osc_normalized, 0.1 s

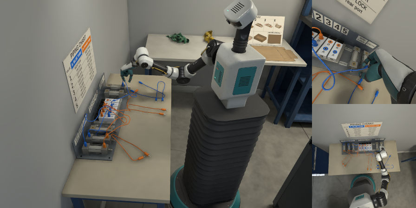R 510 -420 1001, 3 5 -100, 88 -47 1, 10, tips 15 29 125, 15 65 126, 6 44 74, -10 40 66, -21 39 59. Base. Camera 607 956 1864, -17 -77 -61, -98 20 2

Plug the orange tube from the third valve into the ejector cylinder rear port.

[-0.099, -0.074, -0.096, -0.116, 0.082, -0.072, 0.79, 0.000, 0.000, 0.000, 0.000, 0.000, 0.000, 0.000, 0.000, 0.000, 0.000, 0.000, 0.000, 0.000, 0.000, 0.000, 0.000, 0.000, 0.000]
